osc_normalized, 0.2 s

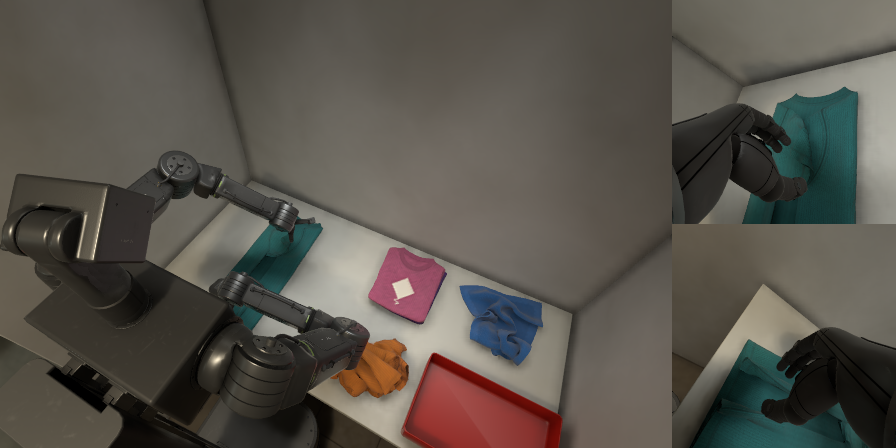R 253 116 113, 0 0 -100, 21 98 0, 35, tips 13 16 104, 17 63 106, 3 63 105, -11 64 103, -24 65 91. L 550 76 118, -7 -7 -100, -73 -68 10, 39, tips 12 -14 105, 18 -65 105, 3 -65 105, -11 -66 102, -23 -67 92. Base. Camera -13 -396 1069, 55 29 -78, 46 -89 -1

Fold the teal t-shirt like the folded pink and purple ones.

[0.003, 0.000, -0.001, 0.000, 0.000, 0.000, 0.14, 0.000, 0.000, 0.000, 0.000, 0.000, 0.000, 0.000, 0.000, 0.000, 0.000, 0.000, 0.000, 0.000, 0.000, 0.000, 0.002, 0.000, -0.001, 0.000, 0.000, 0.000, 0.04, 0.000, 0.000, 0.000, 0.000, 0.000, 0.000, 0.000, 0.000, 0.000, 0.000, 0.000, 0.000, 0.000, 0.000, 0.000, -0.009, 0.000, 0.001]
